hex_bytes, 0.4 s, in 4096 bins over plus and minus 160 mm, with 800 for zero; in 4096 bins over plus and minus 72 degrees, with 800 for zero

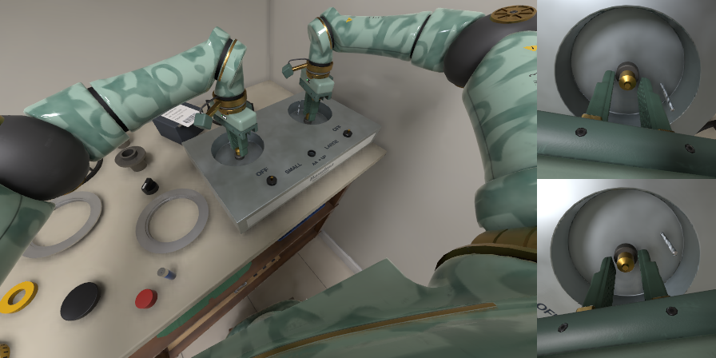R 133 341 521, 0 100 -1, -32 1 95, 28. L -80 337 358, 0 100 -1, -71 0 70, 28. Base. Camera 405, 0 80 60, 100 0 0

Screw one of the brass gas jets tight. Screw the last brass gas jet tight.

8008018017FF8007F8EBB7FA8028038008007F6F70800800800
